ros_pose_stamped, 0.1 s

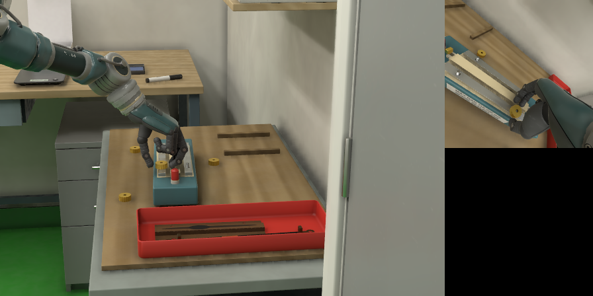R 448 -285 82, -1 -2 -100, 100 -2 -1, 31, tips 15 23 124, 24 70 125, 6 70 125, -10 41 66, -22 39 60. Base. Camera 415 -1785 623, 10 94 -32, 99 -11 0
pose: {position: {x: 0.4483, y: -0.2850, z: 0.0815}, orientation: {x: 0.713, y: 0.701, z: -0.008, w: 0.003}}
gripper: {position: 0.0315}
thumb: {thumb_x: 0.0148, thumb_y: 0.0234, thumb_z: 0.1239}
index: {index_x: 0.0239, index_y: 0.0699, index_z: 0.1252}
middle: {middle_x: 0.0059, middle_y: 0.0699, middle_z: 0.1249}
ring: {ring_x: -0.0096, ring_y: 0.0406, ring_z: 0.0657}
little: {little_x: -0.0217, little_y: 0.0391, little_z: 0.0596}
base: {forward: 0.0000, left: 0.0000, turn_left: 0.000}

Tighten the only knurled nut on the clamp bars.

pose: {position: {x: 0.4485, y: -0.2845, z: 0.0810}, orientation: {x: 0.588, y: 0.809, z: -0.006, w: -0.001}}
thumb: {thumb_x: 0.0147, thumb_y: 0.0230, thumb_z: 0.1240}
index: {index_x: 0.0240, index_y: 0.0699, index_z: 0.1253}
middle: {middle_x: 0.0058, middle_y: 0.0698, middle_z: 0.1249}
ring: {ring_x: -0.0096, ring_y: 0.0407, ring_z: 0.0664}
little: {little_x: -0.0214, little_y: 0.0391, little_z: 0.0593}
base: {forward: 0.0000, left: 0.0001, turn_left: 0.000}
